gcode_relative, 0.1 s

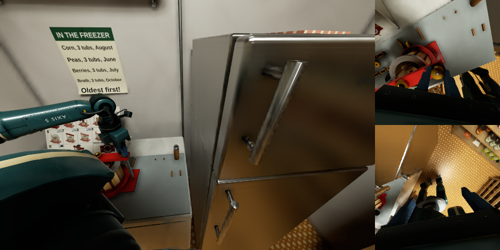R 282 -176 516, 0 1 -100, -9 -100 -1, 110. L 256 475 213, 1 0 -100, 2 -100 0, 29. Base. Head 34 34. Camera 103 50 586, 69 47 -55, 56 -83 0

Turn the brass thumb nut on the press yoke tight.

T2 G91 G1 X0.0 Y0.0 Z0.0 A0.2 B0.1 C-0.1 S43.9
